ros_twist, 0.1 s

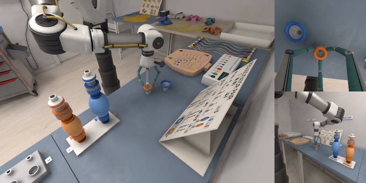R 467 -33 52, 0 0 -100, -39 -92 0, 51, tips 0 -32 200, 28 16 200, -28 16 200. Base. Camera 844 -484 540, -54 52 -67, 73 68 -6

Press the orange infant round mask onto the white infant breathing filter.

twist: {linear: {x: 0.000, y: 0.000, z: 0.000}, angular: {x: 0.00, y: 0.00, z: 0.00}}
gripper: {position: 0.034}
thumb: {thumb_x: 0.000, thumb_y: 0.065, thumb_z: -0.019}
index: {index_x: -0.078, index_y: -0.048, index_z: -0.029}
middle: {middle_x: 0.085, middle_y: -0.048, middle_z: -0.029}
cmd_vel: {linear: {x: 0.000, y: 0.000}, angular: {z: 0.00}}
